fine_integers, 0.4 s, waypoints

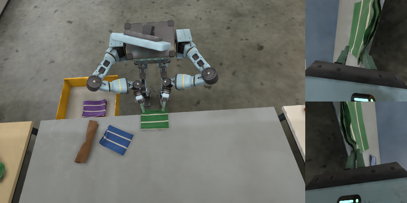R 518 -84 817, 89 22 -40, 41 1 91, 5. L 522 65 834, 89 -24 -40, -41 1 -91, 43. Base. Camera 1033 27 2000, -45 -3 -89, 4 100 -5
51791,-8376,81655,14344,16777,11726,533,52212,6456,83416,-14273,16820,-11905,4253,0,0,0

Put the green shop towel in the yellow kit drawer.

51773,-8346,81658,14355,16772,11722,714,52219,6429,83556,-14288,16832,-11900,3953,22,4,0
